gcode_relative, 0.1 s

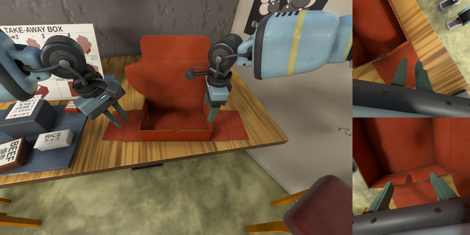R 578 -120 84, 1 2 -100, 100 3 1, 75. L 499 171 116, -1 -26 -97, -77 62 -16, 17. Base. Head 0 50. Camera 223 0 457, 64 0 -77, 0 -100 0

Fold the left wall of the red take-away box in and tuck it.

T1 G91 G1 X0.0 Y0.0 Z0.0 A0.0 B0.0 C0.0 S75.9
T2 G91 G1 X10.8 Y20.8 Z-10.3 A1.9 B-0.2 C-3.5 S0.0
